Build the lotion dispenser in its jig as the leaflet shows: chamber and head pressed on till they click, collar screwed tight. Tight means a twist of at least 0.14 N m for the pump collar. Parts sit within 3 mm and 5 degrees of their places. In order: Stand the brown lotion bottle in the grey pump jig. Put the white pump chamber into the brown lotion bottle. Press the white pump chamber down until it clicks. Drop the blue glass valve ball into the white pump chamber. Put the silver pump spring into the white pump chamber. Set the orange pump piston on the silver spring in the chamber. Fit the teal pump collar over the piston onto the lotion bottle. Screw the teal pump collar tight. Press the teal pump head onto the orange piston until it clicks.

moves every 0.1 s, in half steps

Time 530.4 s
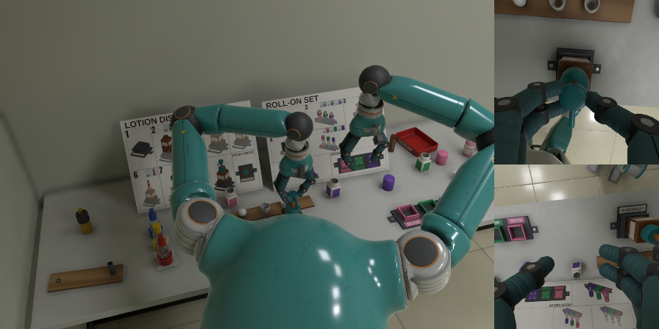C539 R572691491501600500402501479048t500467645i512532646m488532646e634650453 L528717488498600507596499527018t500516644i512480646m488483645e458669509

L499496504t500489496i500510498m500508498
Lt500501500i500499500m500499500
Lt500502500i500498500m500498500
Lt500503499i500497499m500497499
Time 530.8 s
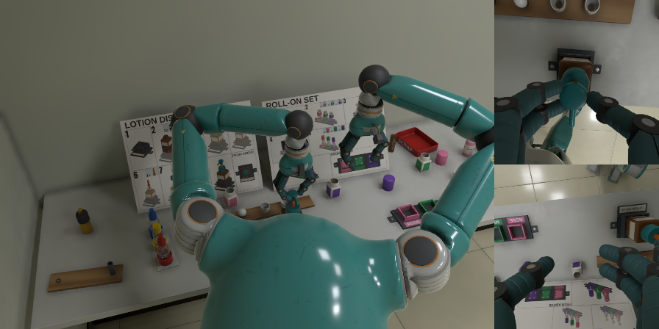C539 R572691492501600500402501479048t500467645i512532646m488532646e633650453 L528716489498600507596500527022t500519645i512478647m488481646e458668509

Lt500503499i500497499m500497499
Lt500514500i500488499m500487500
L499496499t500522501i500481500m500478501
L497470497t500521501i500483500
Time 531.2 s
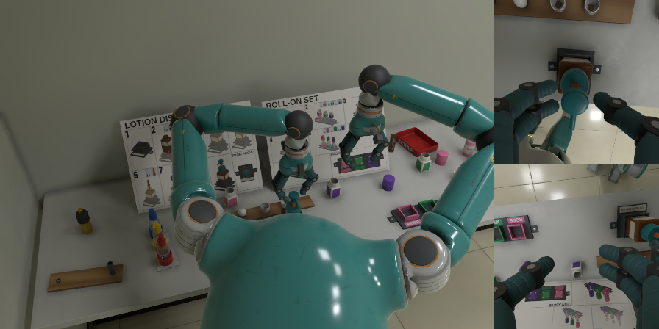C539 R572691492501600500402501479048t500467645i512532646m488532646e633650453 L527716489498600507596500527037t500527645i512471646m488474645e458668508

L492442491
L472432472508500503500e490444484
L455436452517500506500e482416470
L453448450517500506500m500499501e479424470
